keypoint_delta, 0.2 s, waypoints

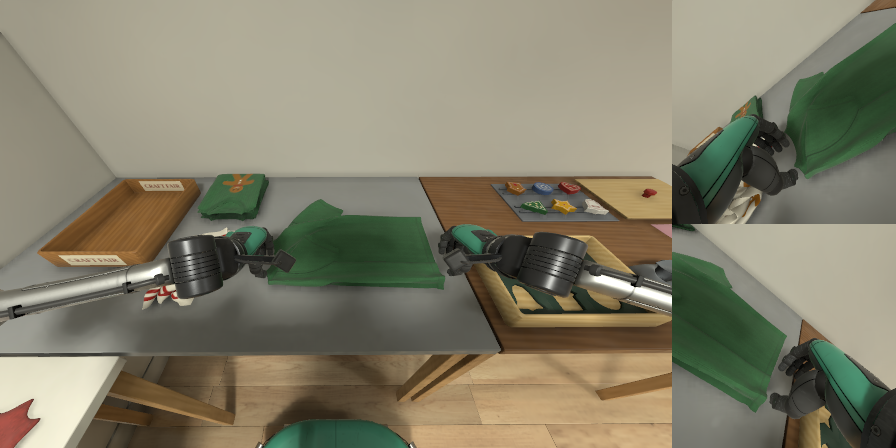R 250 404 299, 0 99 16, 0 -16 99, 36, tips 15 22 125, 21 72 126, 4 72 126, -12 73 122, -28 74 110. L -156 406 295, 1 99 15, 1 15 -99, 35, tips 15 -22 124, 21 -72 125, 4 -72 126, -12 -73 122, -28 -74 109. Base. Head 0 36. Camera 482, 0 70 72, 100 0 0

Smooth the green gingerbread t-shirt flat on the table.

R501486518500500492500503492t500500500i500499500m500499500r500499500l500499500 L499487518499499492499503492t500500500i500501500m500501500r500500500l500500500 B500500500
